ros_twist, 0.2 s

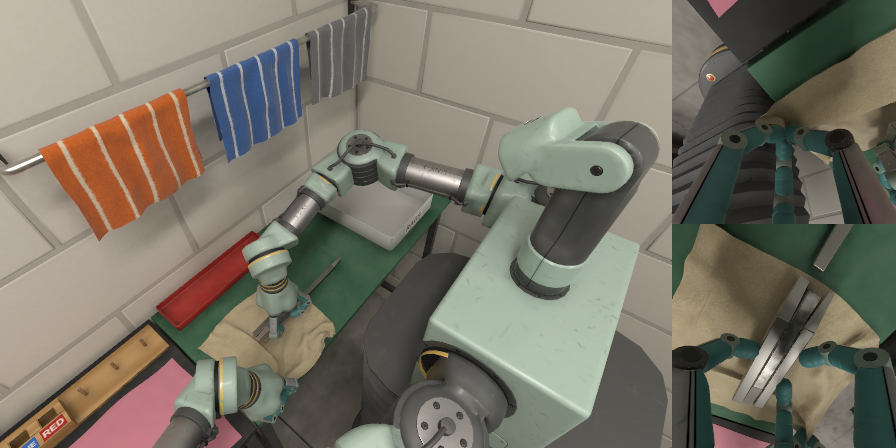R 435 114 854, 0 0 -100, -100 -1 0, 44, tips 0 -36 136, 20 14 131, -25 14 134. L 318 237 849, -5 -37 -93, 100 -2 -4, 0, tips 0 9 144, 5 -3 142, -5 -3 141. Base. Camera 49 362 1625, 45 -53 -72, -78 -62 -3

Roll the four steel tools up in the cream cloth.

right_twist: {linear: {x: -0.040, y: 0.074, z: -0.016}, angular: {x: 0.00, y: 0.00, z: 0.00}}
right_gripper: {position: 0.029}
right_thumb: {thumb_x: 0.000, thumb_y: 0.000, thumb_z: 0.000}
right_index: {index_x: 0.000, index_y: 0.000, index_z: 0.000}
right_middle: {middle_x: 0.000, middle_y: 0.000, middle_z: 0.000}
left_twist: {linear: {x: 0.000, y: 0.000, z: 0.000}, angular: {x: 0.00, y: 0.00, z: 0.00}}
left_gripper: {position: 0.027}
left_thumb: {thumb_x: 0.000, thumb_y: 0.000, thumb_z: 0.000}
left_index: {index_x: 0.000, index_y: 0.000, index_z: 0.000}
left_middle: {middle_x: 0.000, middle_y: 0.000, middle_z: 0.000}
cmd_vel: {linear: {x: 0.000, y: 0.000}, angular: {z: 0.00}}
